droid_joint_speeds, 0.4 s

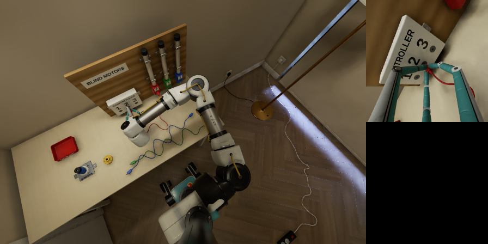R joints 110 19 -103 110 -144 88 103, 692 19 84, 86 -7 -51, -51 5 -86, 7, tips 0 -5 199, 10 5 199, -13 6 199. Torso joints 219. Camera 175 -35 914, 30 -20 -93, -56 -83 0

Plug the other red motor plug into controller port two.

[-0.01, 0.01, 0.01, -0.08, 0.00, -0.07, -0.06, 0.91, 0.000, 0.000, 0.000, 0.000, 0.000, 0.000, 0.000, 0.000, 0.000, 0.000]
